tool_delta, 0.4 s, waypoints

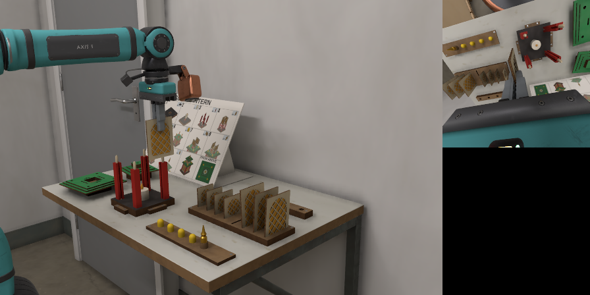R -176 253 1249, 1 100 0, -68 1 73, 3. Camera 502, -1 25 97, 100 2 0

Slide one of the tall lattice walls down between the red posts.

R514539503499500500497
